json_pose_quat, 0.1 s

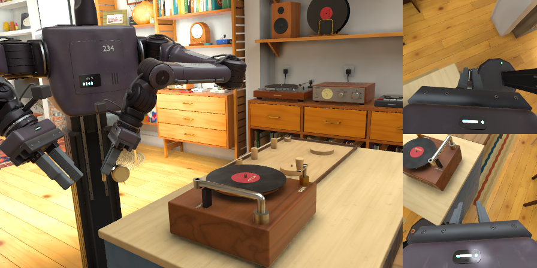R 579 -212 970, 41 49 -77, 77 -64 0, 30. L 353 -78 896, -9 -52 -85, -99 16 0, 9. Base. Camera 1249 -333 1202, -82 51 -24, 54 84 -5
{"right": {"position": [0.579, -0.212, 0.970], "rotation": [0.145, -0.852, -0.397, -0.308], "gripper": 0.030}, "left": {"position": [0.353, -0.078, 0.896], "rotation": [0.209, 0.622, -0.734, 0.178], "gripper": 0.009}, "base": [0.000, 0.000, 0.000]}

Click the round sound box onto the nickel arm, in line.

{"right": {"position": [0.579, -0.213, 0.970]}, "left": {"position": [0.366, -0.072, 0.899], "rotation": [0.199, 0.662, -0.697, 0.189], "gripper": 0.000}}
